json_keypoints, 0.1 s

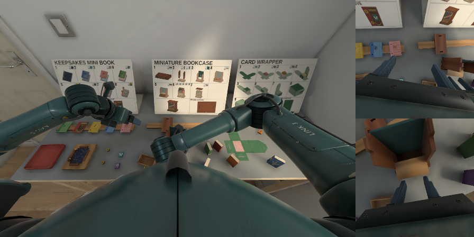R 328 19 46, 38 -9 -92, -21 -98 1, 44. L 422 210 158, 43 -12 -89, -27 -96 -1, 93. Base. Head 0 50. Camera 107 0 540, 65 0 -76, 0 -100 0
{"right": {"points": [282.6, 29.6, 156.1, 335.0, 50.1, 45.3, 321.6, -12.8, 46.0]}, "left": {"points": [370.1, 224.4, 264.9, 406.6, 156.1, 157.3, 437.4, 264.4, 158.0]}, "base": [0.0, 0.0, 0.000], "head": [0.000, 0.868]}

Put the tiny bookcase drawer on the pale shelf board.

{"right": {"points": [285.6, 29.1, 156.0, 338.1, 49.6, 45.3, 324.7, -13.3, 46.0]}, "left": {"points": [370.1, 224.4, 265.2, 406.7, 156.0, 157.6, 437.5, 264.4, 158.2]}}
